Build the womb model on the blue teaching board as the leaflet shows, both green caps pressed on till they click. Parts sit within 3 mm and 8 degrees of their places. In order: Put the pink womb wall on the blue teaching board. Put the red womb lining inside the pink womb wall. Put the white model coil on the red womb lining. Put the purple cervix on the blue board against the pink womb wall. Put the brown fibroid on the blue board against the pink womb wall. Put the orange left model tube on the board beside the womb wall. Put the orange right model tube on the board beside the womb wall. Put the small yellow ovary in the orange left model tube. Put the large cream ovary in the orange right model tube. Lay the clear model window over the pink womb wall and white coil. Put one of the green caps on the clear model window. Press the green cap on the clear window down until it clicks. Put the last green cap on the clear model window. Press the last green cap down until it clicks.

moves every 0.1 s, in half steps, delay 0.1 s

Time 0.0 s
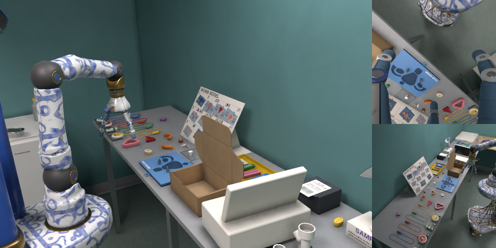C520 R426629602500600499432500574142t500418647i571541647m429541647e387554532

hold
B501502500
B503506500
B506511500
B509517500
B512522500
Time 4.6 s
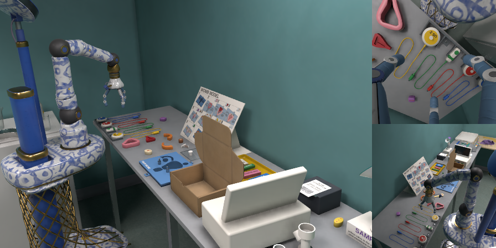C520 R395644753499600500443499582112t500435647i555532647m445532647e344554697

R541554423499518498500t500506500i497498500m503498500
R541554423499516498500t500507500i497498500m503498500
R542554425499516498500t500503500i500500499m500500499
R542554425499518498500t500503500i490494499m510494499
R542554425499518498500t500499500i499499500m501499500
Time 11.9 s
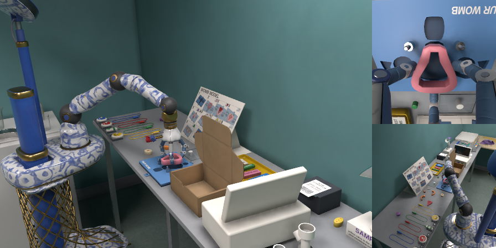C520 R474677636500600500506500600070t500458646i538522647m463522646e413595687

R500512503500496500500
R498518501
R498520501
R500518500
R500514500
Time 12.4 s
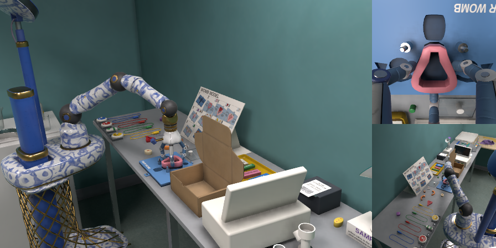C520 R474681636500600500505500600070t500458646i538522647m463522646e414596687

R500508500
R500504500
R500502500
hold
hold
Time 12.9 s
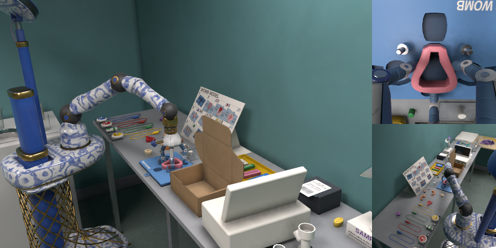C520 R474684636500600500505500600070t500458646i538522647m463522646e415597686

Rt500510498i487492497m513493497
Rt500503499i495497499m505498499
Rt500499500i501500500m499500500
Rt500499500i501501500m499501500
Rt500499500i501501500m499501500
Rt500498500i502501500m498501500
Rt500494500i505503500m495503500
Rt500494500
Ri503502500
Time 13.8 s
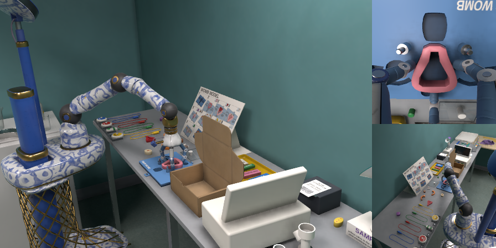C520 R474684636500600500505500600078t500453646i541524647m459524647e415597686

R500500500
R500496500
R500476500e502498506
R496456505e494486512
R486456535500510500500e484464532
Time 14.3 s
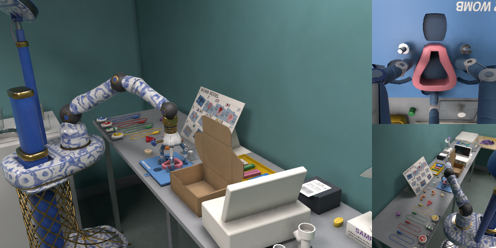C520 R474681636500600500505500600085t500449646i544526647m456526646e415597687

R471466566501522502500
R462480590501538502500
R459494600501550502500
R458500602500556503500
R458500602500556503500e460468581
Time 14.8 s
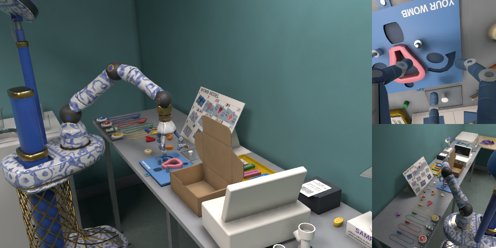C520 R467674655501600501531499595085t500449646i544526647m456526646e407584703

R458500602501556502500e458472578
R458500602501558502500e454476573
R457500601501556502500e452478570
R457500601501556502500e448482568
R457500601501556502500
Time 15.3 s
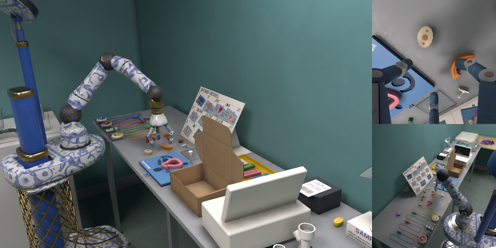C520 R456674683501600500576499566085t500449646i544526647m456526646e394575724

R458500602501556502500
R458500602501556502500
R459502600501556502500e445502560
R461504596501548502500e448508558
R465510585501538502500
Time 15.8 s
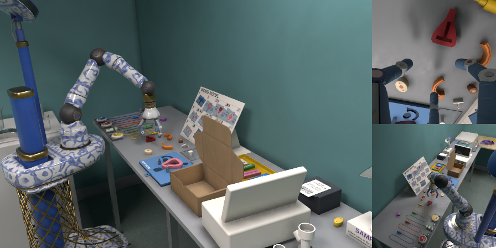C520 R444674711501600500599499517085t500449646i544526647m456526646e378573741

R475522558501524502500
R486530532501510502500
R495520514
R498506504
R500500500500500500500
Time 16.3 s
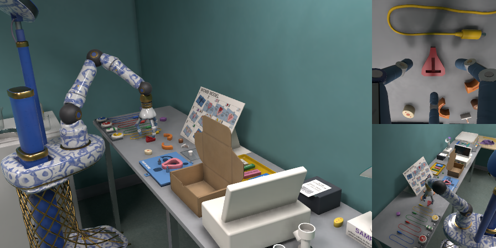C520 R439679725500600500600500497085t500449646i544526647m456526646e372575749

hold
Rt500503500i498499500m502498500
R499510498t500509500i493496500m507496500
R498524497500498500500t500501500i499499500m501499500
R499530498t500505500i494496500m506496500
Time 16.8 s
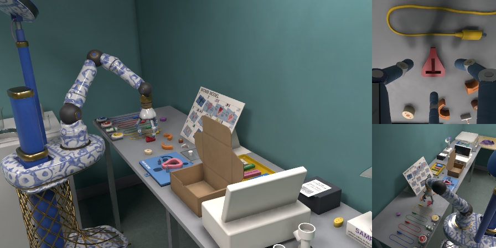C520 R438680725500600500600500497080t500452646i542525647m458524647e373575749

R499528498t500502500i498499500m502499500
R500520500t500505500i496498500m504498500
R500510500t500505500i496497500m504498500
R500504500t500501500i498499500m502499500
Rt500505499i492496498m507496498
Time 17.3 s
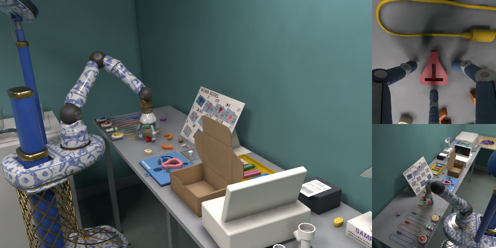C520 R438686725500600500600500498069t500458646i537521647m463521647e376578750

Rt500502500i498499500m502499500
Rt500503500i496498500m504498500
Ri500499501m500500501
Rt500504500i496498500m504498500
Rt500504500i496497500m504498500
Rt500504500i496498500m504498500
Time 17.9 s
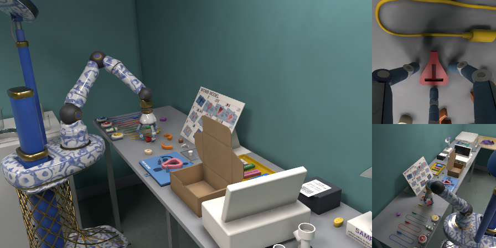C520 R438686725500600500600500498058t500463646i532518647m468519646e376578750

Rt500504500i496498500m504498500
Rt500504500i496498500m504498500
Rt500504500i496498500m504498500
Rt500504500i496497500m504498500
Rt500504500i496497500m504498500
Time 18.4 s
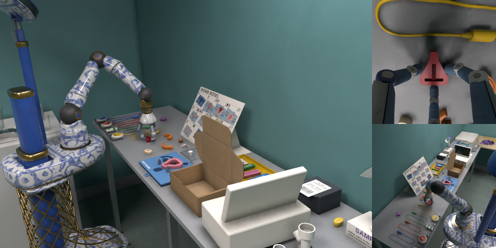C520 R438686725500600500600500498044t500469646i526515647m474515646e376578749

Rt500499500i500499500m504497500
Rt500502500i496498499m503498499
Rt500506498i491495496m508495497
Rt500511497i485492494m512493495
Rt500511496m512493494
R500496500
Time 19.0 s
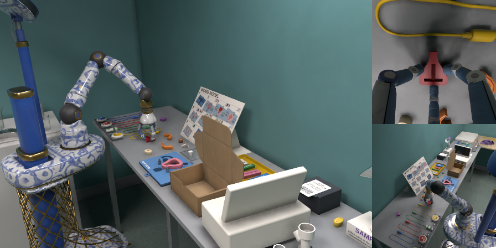C520 R438686725500600500600500498039t500471646i523513646m477513646e376578750

R500480500
R500458497500498500500m512493495e482486493
R506442481500492500500e483480483
R516436461500482500500e495476469
R527456436500468500500e522482459
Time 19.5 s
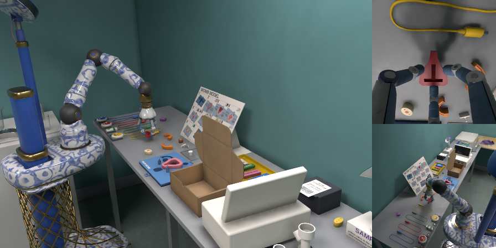C520 R439677722500600500600500503038t500472646i523513646m477513646e373575747

R536480417500458500500
R540494409500452500500
R539498407500450500500
R538500406497450500500
R538500406497450500500e552514452
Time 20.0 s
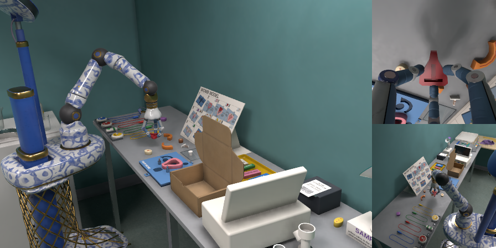C520 R449672698499600501590500544038t500472646i523513646m477513646e384572733

R539500407499452498500e551516451
R539500407499452498500e549516445
R539500407499450498500e546520441
R539498407499450498500e544524438
R539498407499450498500i488491494e542526435
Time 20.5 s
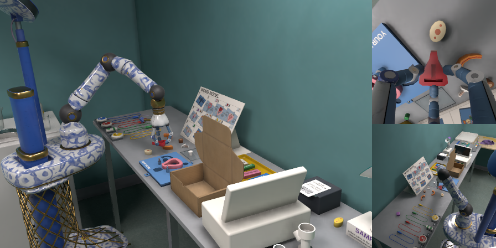C520 R459672672499600500560500580038t500472646i523513646m477513646e398577718

R539500407499450498500e540528433
R539500407499450498500e538532430
R537500408499452498500e534538428
R533502414499460498500e529540432
R532504425499470498500e524542438
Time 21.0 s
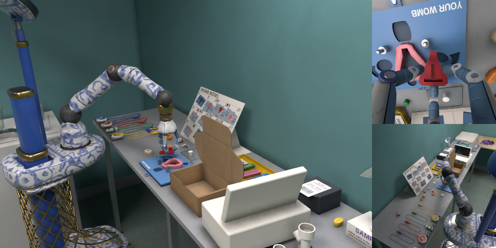C520 R470673647499600500517500599038t500472646i523513646m477513646e409586698

R523512446500484497500e519536454
R514518468500494497500e513526473
R508512487e506512488
R502504496
hold
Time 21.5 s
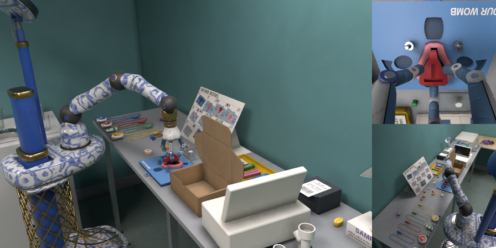C520 R474676636500600500506500600038t500472646i523513646m477513646e413595687

hold
R501506504498500501500
R500512507497498502500
R501514504
R500514500
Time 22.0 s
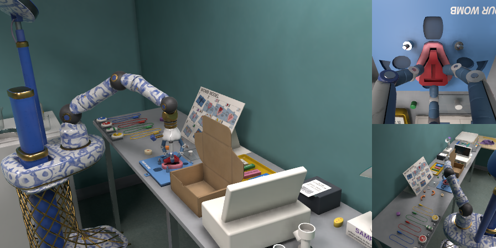C520 R474677637499600499505501600038t500472646i523513646m477513646e414595688

R500512500
R500508500
R500504500
hold
hold
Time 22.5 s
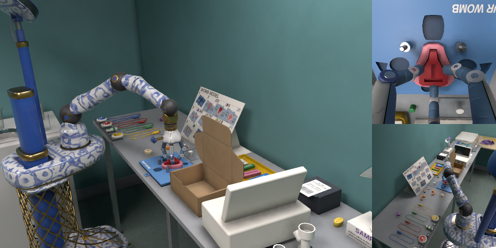C520 R474680637499600499505501600038t500472646i523513646m477513646e414596688

hold
Rt500506498i494496498m506497498
Rt500499500i499500500m501500500
Ri501500500m499500500
Rt500498500i501501500m498501500
Rt500498500i502501500m498501500
Rt500498500m498501500
Ri503502500m498501500
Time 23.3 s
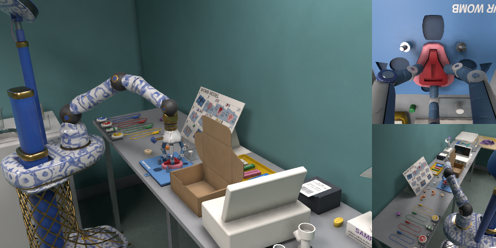C520 R474680637499600499505501600043t500469646i525514647m475515646e414596688

Rm498501500
R501490504m498501500
R501472509500502500500i501501500
R507468530500514500500
R518478561500532500500
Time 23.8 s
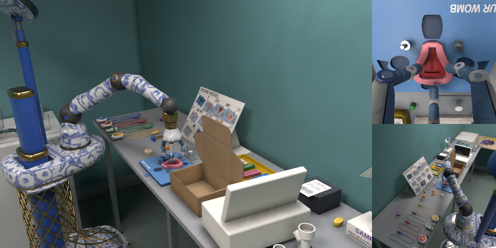C520 R474677638499600499506501600048t500468646i528516647m472516646e414595689

R527488587500548500500
R526496597502558499500
R526500597502562499500
R528500599503562500500e508514561
R529500600503562500500
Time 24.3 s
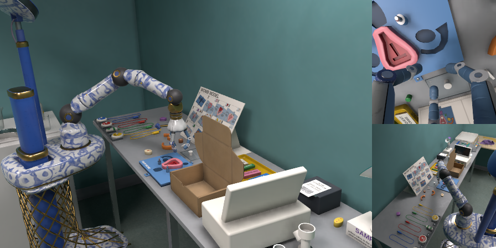C520 R481674660500600499549501587049t500468646i528516647m472516646e414593703

R529500600502562499500
R526502593500558500500
R525508586500554500500
R520518567502540499500
R512526543502522499500
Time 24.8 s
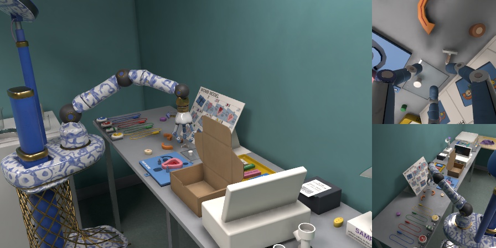C520 R489675686499600499588501547049t500468646i528516647m472516646e415598717

R504524519
R502512506502502499500
hold
hold
hold
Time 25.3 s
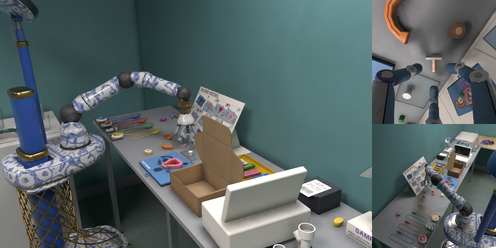C520 R491679692500600500593500538049t500468646i528516647m472516646e416601720

hold
R500498497
hold
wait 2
R499512498t500505500i495498500m504498500
R499526498m508495500
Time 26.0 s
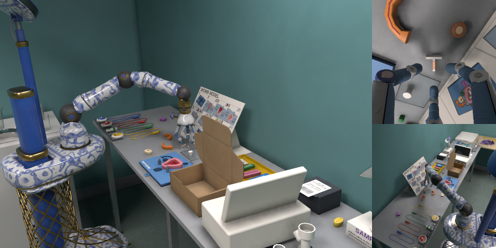C520 R491679692500600500593500538049t500468646i528516647m472516646e416601720

R498530501i495497500m504498500
R498528501t500505500i496497500m504498500
R500520500i496497500m503498500
R500512500t500502499i497498499m503498499
Rt500508497i488493495m512493495e502508506
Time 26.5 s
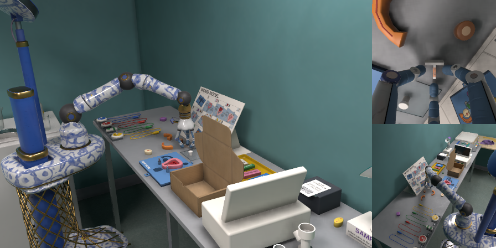C520 R490686692500600500593500538034t500475646i522513647m478513646e417603720

R500500500t500501500i498499499m502499500
Rt500506498i492496497m507496497
Rt500497502i505503503m495503503
Rt500506502i493496501m501500502
Rt500508502
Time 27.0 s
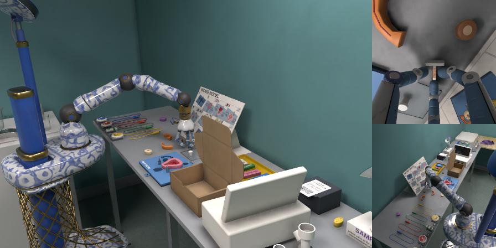C520 R490687692500600500593500538022t500479645i516509645m484509645e417604721

Rt500510501i493496501
Rt500507500
hold
Rt500504499i498498500
Rt500504498i497497499
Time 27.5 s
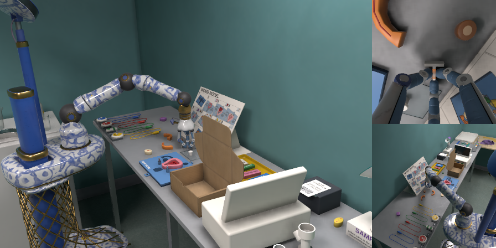C520 R490687692500600500593500538010t500489647i510506647m485509647e417604721

Rt500505497i496496498
Ri495495498
Rt500505497i495494497
Ri495493496m500499500
hold
